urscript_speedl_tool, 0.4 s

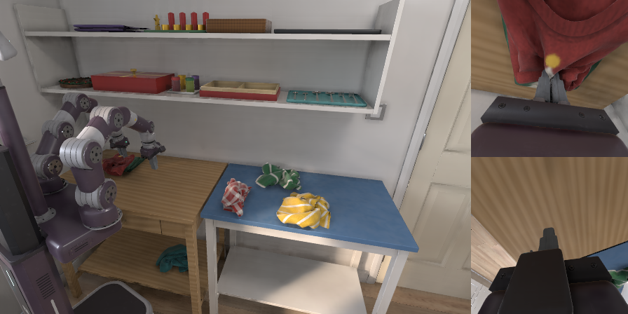R -403 600 1170, 2 99 14, 39 -14 91, 0. L -682 672 1457, 3 98 20, -99 0 14, 7. Base. Camera 1537, 0 42 91, 100 -1 0

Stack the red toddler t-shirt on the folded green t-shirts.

speedl(in_tool([0.001, 0.000, 0.000, 0.00, 0.00, 0.00]), a=5) # right
rq_move(255) # right
speedl(in_tool([-0.007, 0.001, -0.013, 0.01, -0.10, 0.00]), a=5) # left
rq_move(243) # left
set_base([0.000, 0.000, 0.000])
